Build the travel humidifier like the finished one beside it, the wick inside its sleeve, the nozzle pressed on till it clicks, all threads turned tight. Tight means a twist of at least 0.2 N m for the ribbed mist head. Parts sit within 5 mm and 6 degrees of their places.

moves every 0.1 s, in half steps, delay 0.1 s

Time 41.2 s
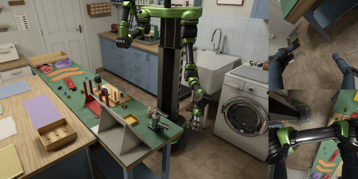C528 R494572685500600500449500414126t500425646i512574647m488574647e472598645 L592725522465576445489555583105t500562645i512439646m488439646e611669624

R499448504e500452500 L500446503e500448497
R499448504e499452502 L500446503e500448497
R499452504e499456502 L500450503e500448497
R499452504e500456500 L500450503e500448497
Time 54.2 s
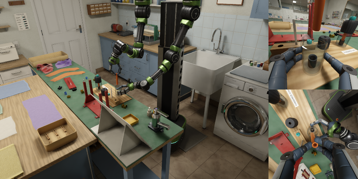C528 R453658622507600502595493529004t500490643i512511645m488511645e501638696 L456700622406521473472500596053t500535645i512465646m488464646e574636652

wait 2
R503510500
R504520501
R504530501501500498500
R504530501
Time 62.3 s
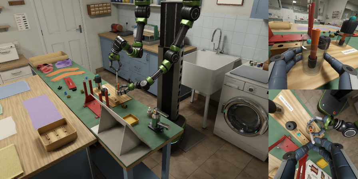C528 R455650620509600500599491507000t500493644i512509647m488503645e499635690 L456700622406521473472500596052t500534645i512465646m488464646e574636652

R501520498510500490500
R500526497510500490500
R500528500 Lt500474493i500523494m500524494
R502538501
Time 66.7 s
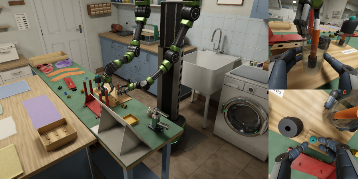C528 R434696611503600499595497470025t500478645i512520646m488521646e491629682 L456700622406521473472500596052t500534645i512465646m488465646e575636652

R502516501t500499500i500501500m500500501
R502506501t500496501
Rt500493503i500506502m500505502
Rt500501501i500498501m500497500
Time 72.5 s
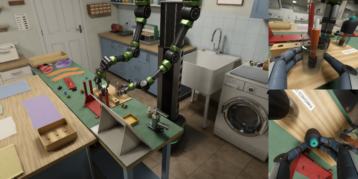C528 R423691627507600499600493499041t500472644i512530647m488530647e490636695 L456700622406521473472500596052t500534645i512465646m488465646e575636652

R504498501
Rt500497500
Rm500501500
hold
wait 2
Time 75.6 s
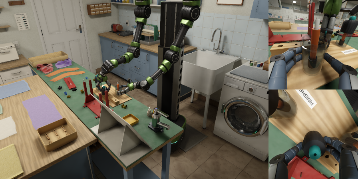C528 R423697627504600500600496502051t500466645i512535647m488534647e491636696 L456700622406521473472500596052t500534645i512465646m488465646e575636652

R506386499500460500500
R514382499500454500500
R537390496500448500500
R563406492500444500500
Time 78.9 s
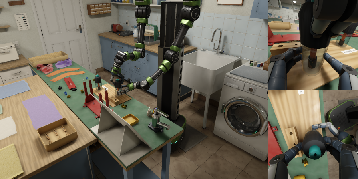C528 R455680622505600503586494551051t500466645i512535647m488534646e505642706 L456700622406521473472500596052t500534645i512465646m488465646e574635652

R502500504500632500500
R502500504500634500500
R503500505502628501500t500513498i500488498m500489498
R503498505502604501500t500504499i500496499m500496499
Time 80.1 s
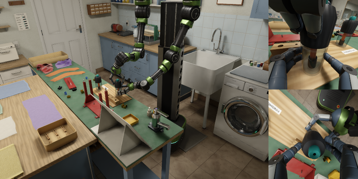C528 R455680622506600501600494500059t500462645i512539647m488538647e503639698 L456700622406521473472500596052t500535645i512466646m488465646e575636652

R501498498499370502500t500504501i500496500m500496500
R501498498497396503500i500495500m500495500
R501498498497432503500t500505500i500495500m500495500
R502498501499478502500t500501500i500499500m500499500
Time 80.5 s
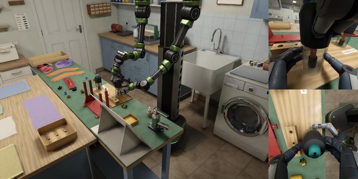C528 R455680621503600504572495569055t500464646i512537647m488535647e505642707 L456700622406521473472500596052t500535645i512466646m488465646e574636652

R500498503500520500500t500507498i500495499m500496499
R502500504500566500500t500514497i500489498m500490498
R502500504500604500500t500518495i500485497m500486497
R502498504500626500500t500517496
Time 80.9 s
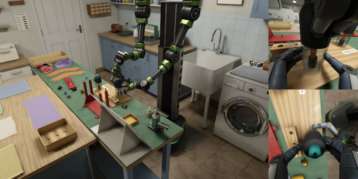C528 R455680622505600502589495545052t500466645i512535646m488534646e505641705 L456700622406521473472500596052t500535645i512466646m488465646e574636652

R502498504500634500500t500517496i500485498m500486498
R502498504500636500500
R502498504500630500500t500513497i500489498m500489498
R502498504500604500500t500504499i500496499m500497499
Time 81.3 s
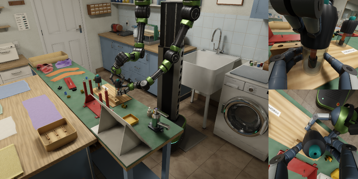C528 R455680622505600498596495474051t500466645i512535647m488534646e503639698 L456700622406521473472500596052t500535645i512466646m488465646e575636652

R502498504503568500500t500499500i500501500m500501500
R503498503503522500500t500498500i500503500m500503500
R502498501501480498500t500498500i500503500m500503500
R501498498500432500500
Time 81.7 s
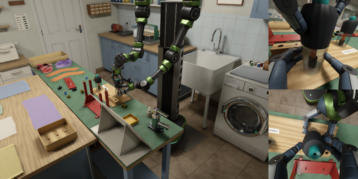C528 R455680623504600498582495444057t500463645i512537646m488537646e501637693 L456700622406521473472500596052t500535645i512466646m488465646e575636652

R501498498500396500500t500499500i500501500
R503498497499374502500
R501498498499368502500
R501498498499366502500
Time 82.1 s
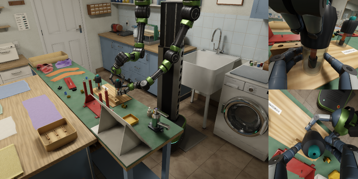C528 R455680622506600501600494500059t500462645i512538646m488538646e503639698 L456700622406521473472500596052t500535645i512466646m488465646e575636652

R501498498499370502500t500500501i500496500m500496500
R501498498499396502500i500495500m500495500
R501498498499432502500i500495500
R502498501499478502500i500500501m500495500
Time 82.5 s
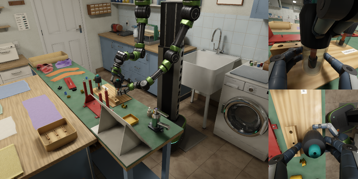C528 R455680622504600504572494569056t500462646i512536647m488534646e505642706 L456699622406521473472500596052t500535645i512466646m488465646e574636652

R502498501499520502500i500501500m500495500
R502500504498568499500t500501500i500499500m500500501
R502500504498604499500t500506499i500495499m500497499
R501500506500626500500t500512497i500490498m500491498
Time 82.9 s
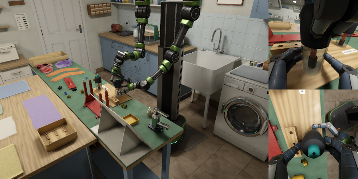C528 R455680622505600503585494552056t500462646i512536647m488534647e505642706 L456700622406521473472500596052t500535645i512466646m488465646e574636652

R500498503502634501500t500518496i500486497m500485496
R500498503502636501500m500485497
R500496503500630500500t500512498i500490499m500489498
R502496504500604500500t500504500i500497500m500497500
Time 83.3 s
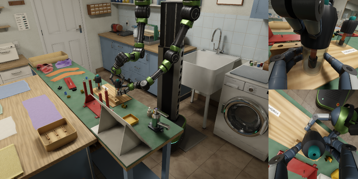C528 R455681622505600499596494474051t500465645i512534646m488533646e503639698 L456700622406521473472500596052t500535645i512466646m488465646e574636652

R502496504502570501500t500499500i500501500m500501500
R503496503502522501500t500498500i500502500m500502500
R502498501500480500500t500497500i500503500m500503500
R501498498500432500500
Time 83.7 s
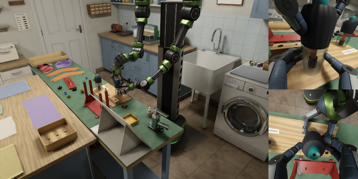C528 R455680622504600497582495443056t500462645i512536646m488536647e501637693 L456700622406521473472500596052t500535645i512466646m488465646e575636652

R501500498500396500500
R501498498500374500500m500502500
R501498498499366502500i500501500
R501498498499366502500
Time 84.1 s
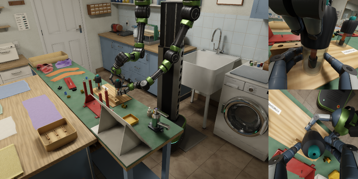C528 R455681622506600501600494500059t500461645i512537647m488537647e503639698 L456700622406521473472500596052t500535645i512466646m488465646e574636652

R503498500499370502500t500504500i500496500m500496500
R501498498497398503500t500505500i500495500m500495500
R501498498497428503500m500495500
R502498501499462502500t500499500i500499500m500495500
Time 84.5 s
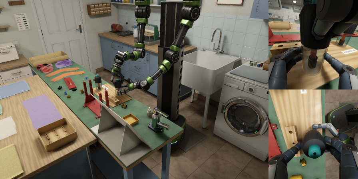C528 R455681622504600504575495566054t500464645i512536647m488535647e505642706 L456700622406521473472500596052t500535645i512466646m488465646e574636652

R502498501t500501500m500499500
R502498501t500507499i500494499m500495499
Rt500515497i500489498m500491498
Rt500519495i500485497m500487497
R502498501500502500500t500517496
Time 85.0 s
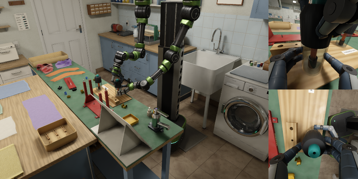C528 R455681621503600504567495574051t500466645i512536646m488533646e505642707 L456700622406521473472500596052t500535645i512466646m488465646e574636652

R502498501500516500500t500517496i500484497m500486497
R500498503500536500500
R502498504500572500500
R502498504500604500500
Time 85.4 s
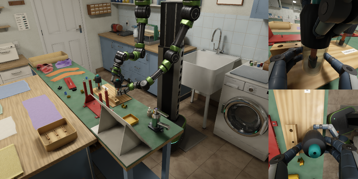C528 R455681622504600503576495565050t500467645i512535646m488533646e505642707 L456700622406521473472500596052t500535645i512466646m488465646e574636652

R502498504500626500500 Lt500473493
R502498504500632500500
R502498504500634500500
R502498504501630498500t500513498i500488498m500490498
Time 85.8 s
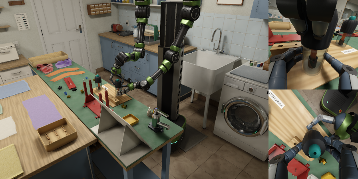C528 R455681622505600499599495484050t500467645i512535646m488533646e503639698 L456700622406521473472500596052t500535645i512466646m488465646e575636652

R502498504501604498500t500504500i500496500m500496500
R502498504501570498500t500499500i500501500m500501500
R503498503501524498500t500498500i500502500m500502500
R503500503501482498500t500497500i500503500m500503500
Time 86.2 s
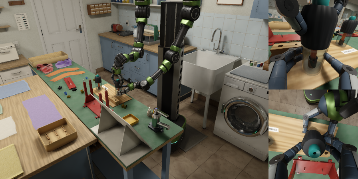C528 R455681622504600497580495440053t500465645i512536647m488534647e501637693 L456700622406521473472500596052t500535645i512466646m488465646e575636652

R503498500500432500500i500503500m500503500
R501498498500394500500i500501500
R501498498499374502500
R501498498499368502500
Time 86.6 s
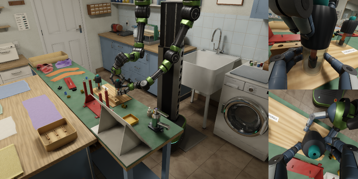C528 R455681622506600500599494489058t500462645i512539647m488537647e503639698 L456700622406521473472500596052t500535645i512466646m488465646e575636652

R501498498499366502500m500501500
R503498497499370502500t500504501i500496500m500496500
R501498498497396503500t500505501i500495500m500495500
R501498498497432503500i500495500m500495500
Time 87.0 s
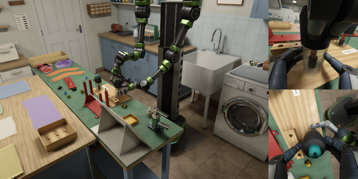C528 R455681622504600504578494562055t500464646i512537647m488535647e505642706 L456700622406521473472500596052t500535645i512466646m488465646e574636652

R502498501499478502500t500503500i500498500m500498500
R500498503500520500500t500509498i500493499m500493499
R502500504501566498500t500516496i500487498m500488498
R502500504501604498500t500518495i500485497m500486497
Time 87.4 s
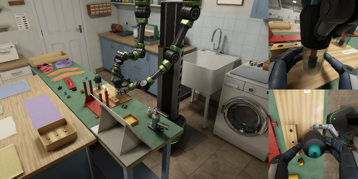C528 R455681622504600503580495559052t500466645i512536647m488535647e505642706 L456700622406521473472500596052t500535645i512466646m488465646e574636652

R502498504500626500500t500518495i500484497m500484497
R502498504500634500500
R502498504500636500500m500485497
R502498504502630501500t500514497i500489498m500489498
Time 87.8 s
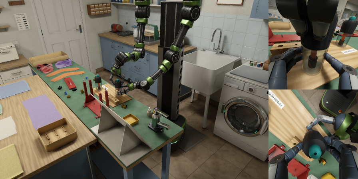C528 R455681622506600499599494484051t500466645i512535647m488534647e503639698 L456700622406521473472500596052t500535645i512466646m488465646e575636652

R502498504502604501500t500505499i500496499m500496499
R502498504502568501500t500499500i500501500m500501500
R503498503500522500500t500498500i500502500m500502500
R502498501501480498500t500497500i500504500m500503500
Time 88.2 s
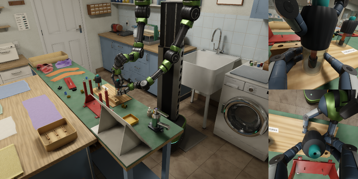C528 R455681622504600497580495440054t500464645i512537647m488535647e501637693 L456700622406521473472500596052t500535645i512466646m488465646e575636652

R503498500501432498500m500503500
R501498498500396500500i500501500
R501498498499374502500
R501498498499368502500
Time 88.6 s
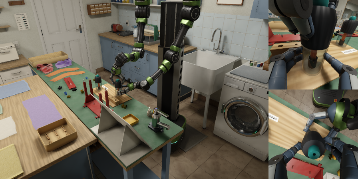C528 R455681622506600500598494479059t500462645i512539647m488538647e502638696 L456700622406521473472500596052t500535645i512466646m488465646e575636652

R501498498499366502500t500499500
R501498498499370502500t500500501i500496500m500496500
R501498498497396503500i500495500m500495500
R501498498497432503500i500495500m500495500
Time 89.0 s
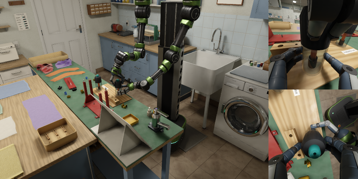C528 R455681622505600504582494557058t500461645i512537647m488537647e505641705 L456700622406521473472500596052t500535645i512466646m488465646e574636652

R502498501499478502500i500499500m500495500
R500500503500520500500i500501500m500495500
R500500503501568498500t500501500i500499500m500499500
R500500503501604498500t500506499i500495499m500496499
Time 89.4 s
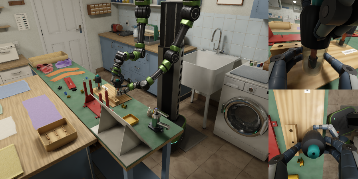C528 R455681622504600504576495565056t500462646i512536647m488533647e505642707 L456700622406521473472500596052t500535645i512466646m488465646e574636652

R500498503500626500500t500512497i500490498m500491498
R500498503499634502500t500518496i500486498m500485497
R502498504499636502500t500517496m500484497
R502496504502630501500t500512498i500491499m500488498
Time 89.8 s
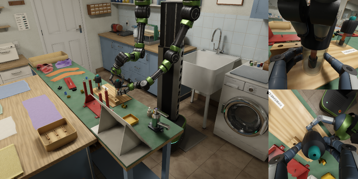C528 R455681622506600500600494494052t500464645i512533646m488533647e504640701 L456700622406521473472500596052t500535645i512466646m488465646e574636652

R502496504502604501500t500504499i500497499m500496499
R502496504502570501500t500499500i500501500m500501500
R502496501502522501500t500498500i500503500m500503500
R502498501500480500500t500497500i500503500m500503500
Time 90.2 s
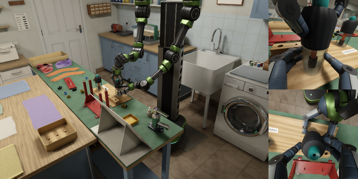C528 R455681623504600497580495440054t500463645i512534646m488535647e501637693 L456700622406521473472500596052t500535645i512466646m488465646e575636652

R501498498500432500500
R503498500500396500500i500502500
R501498498500374500500m500502500
R501498498499368502500
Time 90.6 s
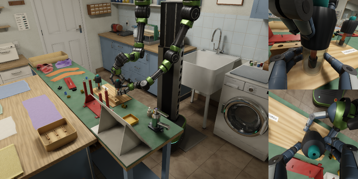C528 R455681622506600499598494479059t500461645i512537646m488537647e503638696 L456700622406521473472500596052t500535645i512466646m488465646e574636652

R501498498499366502500i500501500
R501498498499370502500t500504501i500496500m500495500
R501498498497396503500t500505501i500495500
R501498498497430503500
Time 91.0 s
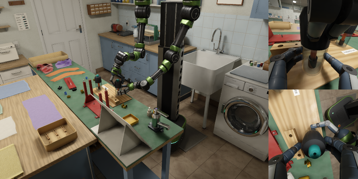C528 R455681622505600504582494557057t500462645i512536646m488536647e505641705 L456700622406521473472500596052t500535645i512466646m488465646e574636652

R502498501499462502500t500505500i500501500m500495500
Rt500501500i500499500m500499500
Rt500507498i500494499m500494499
Rt500514497i500487498m500489498
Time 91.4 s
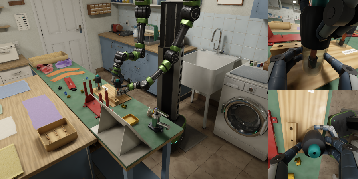C528 R455681622503600504566495575052t500466645i512536646m488534647e505642707 L456700622406521473472500596052t500535645i512466646m488465646e574636652

Rt500518495i500484497m500485496
R502498501500504500500
R502498501500516500500t500517496i500484497m500485497
R502498501500536500500
R502498504500570500500
